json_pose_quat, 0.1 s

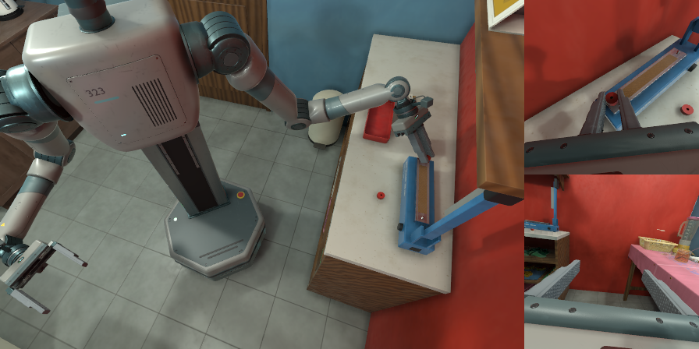R 323 -402 78, 74 67 -7, 67 -74 0, 128. L 371 810 100, 72 23 -66, 30 -95 0, 24. Base. Camera 667 126 841, -52 15 -84, 37 93 -6
{"right": {"position": [0.323, -0.402, 0.078], "rotation": [0.245, -0.683, -0.264, -0.636], "gripper": 0.128}, "left": {"position": [0.371, 0.810, 0.100], "rotation": [0.063, -0.900, -0.136, -0.410], "gripper": 0.024}, "base": [0.000, 0.000, 0.000]}

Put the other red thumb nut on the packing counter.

{"left": {"position": [0.371, 0.810, 0.103], "rotation": [0.064, -0.899, -0.136, -0.410], "gripper": 0.000}}
